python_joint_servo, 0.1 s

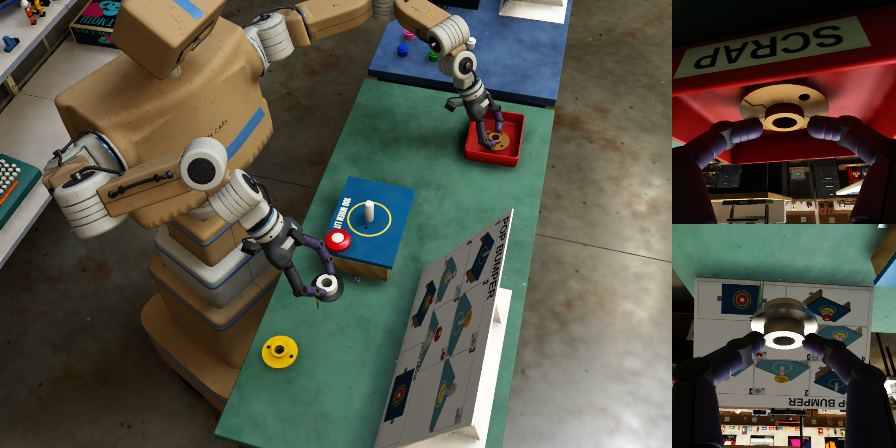R joints 128 19 -98 73 -72 12 35, 572 -136 227, 53 24 -81, -42 91 0, 31, tips 0 -24 145, 0 24 147. L joints 112 65 -112 82 -59 -9 32, 529 547 16, 50 16 -85, -29 96 0, 34, tips 0 26 129, 0 -24 131. Torso joints 401. Base. Camera 1039 -577 1215, -43 44 -79, 75 65 -4
right.servo_j([2.233, 0.327, -1.706, 1.273, -1.253, 0.203, 0.618])
right.gripper.move(0.031)
right.move_thumb(0.000, -0.024, 0.145)
right.move_index(0.000, 0.024, 0.147)
left.servo_j([1.950, 1.130, -1.957, 1.423, -1.033, -0.158, 0.561])
left.gripper.move(0.034)
left.move_thumb(0.000, 0.026, 0.129)
left.move_index(0.000, -0.024, 0.131)
torso.move(0.401)
base.move(0.000, 0.000, 0.000)

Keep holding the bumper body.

right.servo_j([2.233, 0.330, -1.705, 1.277, -1.253, 0.202, 0.618])
right.gripper.move(0.017)
right.move_thumb(0.000, -0.013, 0.142)
right.move_index(0.000, 0.007, 0.142)
left.servo_j([1.998, 1.128, -1.937, 1.425, -1.096, -0.145, 0.560])
left.gripper.move(0.046)
left.move_thumb(0.000, 0.032, 0.130)
left.move_index(0.000, -0.032, 0.131)
